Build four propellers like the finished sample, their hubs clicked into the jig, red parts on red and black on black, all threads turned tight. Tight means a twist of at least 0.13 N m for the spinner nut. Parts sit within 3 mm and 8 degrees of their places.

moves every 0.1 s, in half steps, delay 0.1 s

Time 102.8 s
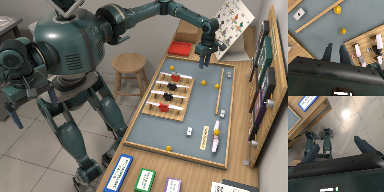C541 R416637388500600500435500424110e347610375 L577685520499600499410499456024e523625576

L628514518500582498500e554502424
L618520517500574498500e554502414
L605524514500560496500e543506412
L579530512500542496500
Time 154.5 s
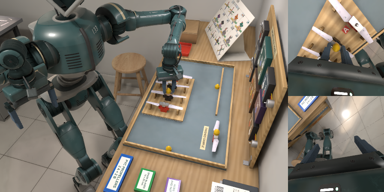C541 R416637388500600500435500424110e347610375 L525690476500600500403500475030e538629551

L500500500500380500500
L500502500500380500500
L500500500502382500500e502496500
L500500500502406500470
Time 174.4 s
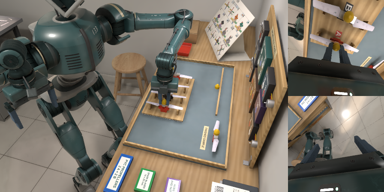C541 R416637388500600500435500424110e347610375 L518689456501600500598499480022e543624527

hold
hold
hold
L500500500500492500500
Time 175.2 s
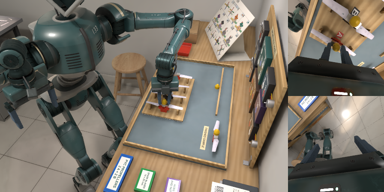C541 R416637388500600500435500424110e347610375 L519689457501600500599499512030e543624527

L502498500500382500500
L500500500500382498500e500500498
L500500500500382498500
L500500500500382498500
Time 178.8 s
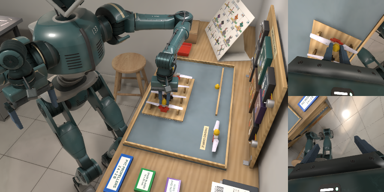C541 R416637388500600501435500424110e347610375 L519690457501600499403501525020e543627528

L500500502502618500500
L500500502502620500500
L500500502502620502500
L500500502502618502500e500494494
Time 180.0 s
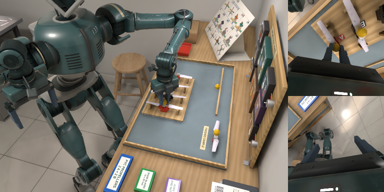C541 R416637388500600500435500424110e347610375 L519690457500600500595500533020e543625528

L500500500500572500500
L500500500500528500500
hold
L500500500502500500500
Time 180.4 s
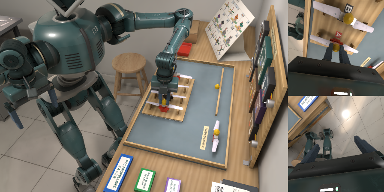C541 R416637388500600500435500424110e347610375 L519690457501600500598499481020e543624528

hold
L500500500500500500510
hold
hold
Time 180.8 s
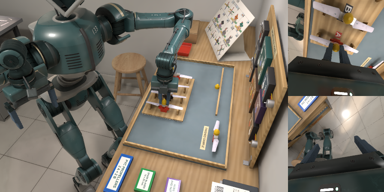C541 R416637388500600500435500424110e347610375 L519690457501600500598499480026e543624528

hold
L500500500500492500500
L500500500500452500500
L500500500500410500500
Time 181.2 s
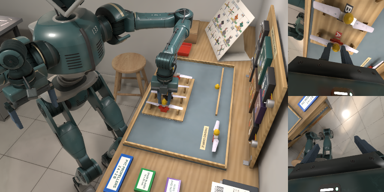C541 R416637388500600500435500424110e347610375 L519690457501600500598499482030e543624528

L500500500500386498500e500500498
L500498500500382498500
L500498500500380498500
L500500500500380500500
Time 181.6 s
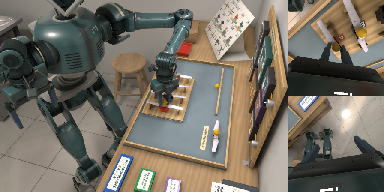C541 R416637388500600500435500424110e347610375 L519689457501600500585499552030e543624528

L500500500500380500500e500504502
L500500500500382498500
L500500500500382498500
L500500500500380498500e500500498
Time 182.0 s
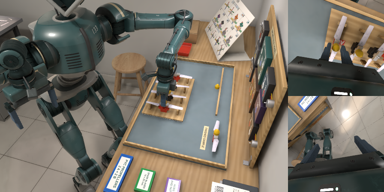C541 R416637388500600500435500424110e347610375 L519689457501600500516500599030e543625528

L500500500500380498500
L500500500500382498500
L500500500498382500500
L500500500498380500500e500500504
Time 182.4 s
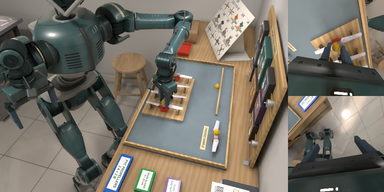C541 R416637388500600500435500424110e347610375 L519689457501600500436500577030e543626528

L500500500500380498500
L500500500500382498500
L500500500500380500500
L500500500500380500500
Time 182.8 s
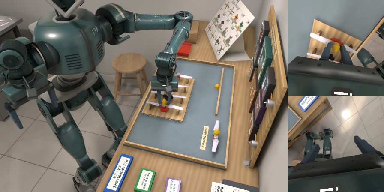C541 R416637388500600500435500424110e347610375 L519689457501600500400501502030e543627528

L500500500500380498500e500502500
L500500500500382498500
L500500500498382498500
L500502500498388500470e498504498
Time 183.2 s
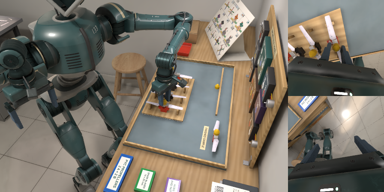C541 R416637388500600500435500424110e347610375 L519689457501600500433501426030e543628528

L500500500500428500500
L500500500500472500500
hold
L500502500500508500500
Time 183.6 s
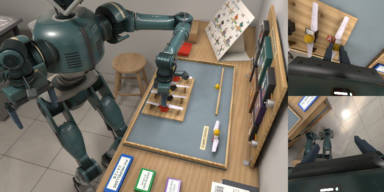C541 R416637388500600500435500424110e347609375 L519689457501600500480500402021e543628528

L500502500500548500500
L500502500502592500500
L500502500502614502500
L500502502502618502500e502490502
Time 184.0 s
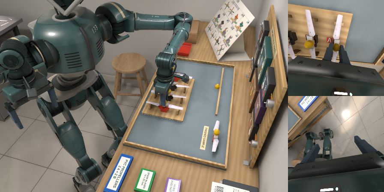C541 R416637388500600500435500424110e347609375 L519689457501600500450500413020e543628528

L500502502500618502500
L500502502502620502500
L500502502502620500500
L500502502502620500500e500496496
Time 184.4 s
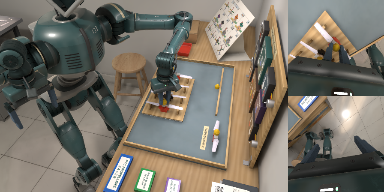C541 R416637388500600500435500424110e347610375 L519689457501600500402501481020e543627528

L500502502502618502500
L500502502502618502500
L500502502502620502500e500494496
L500502502502620500500
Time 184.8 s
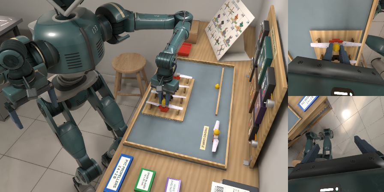C541 R416637388500600500435500424110e347610375 L519689457500600499421501561020e543627528

L500502502502620500500
L500502502502620502500
L500502502502620502500e502490498
L500502500502618500500
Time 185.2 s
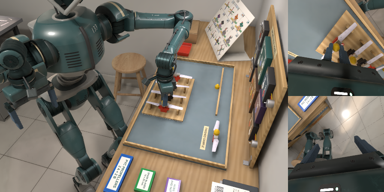C541 R416638388500600500435500424110e347609375 L518689457500600500495500600020e543626528

L500502500502618500500
L500502500502620502500
L500502500502620502500e502492498
L500502500502620500500
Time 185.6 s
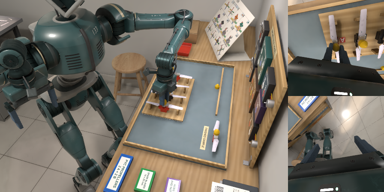C541 R416637388500600500435500424110e347610375 L519690457501600500564500577020e543625528

L500502500502618500500
L500502500502612502500
L500502500502572502500
L500502500500528500500
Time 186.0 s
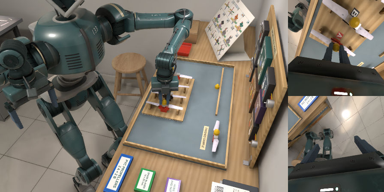C541 R416637388500600500435500424110e347610375 L519690457501600500600499493020e543624528

hold
hold
L500502500500500500510
hold
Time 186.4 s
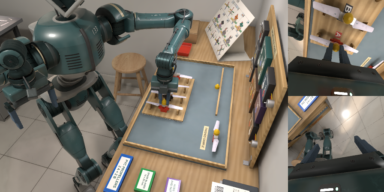C541 R416637388500600500435500424110e347610375 L519690457501600500598499480020e543624528

hold
hold
L500500500500492500500
L500500500500452500500e500494498
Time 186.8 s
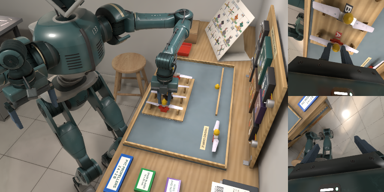C541 R416637388500600500435500424110e347610375 L519690457501600500598499480030e543624528

L500498500500408500500
L500498498500386498500
L500500500500382498500
L500500500500380498500e500502498
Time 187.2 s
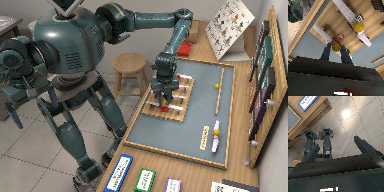C541 R416637388500600500435500424110e347610375 L519690457501600500594499533030e543624528

L500500500500380500500
L500500500500382500500
L500500500500382498500
L500500500500380498500e500502500
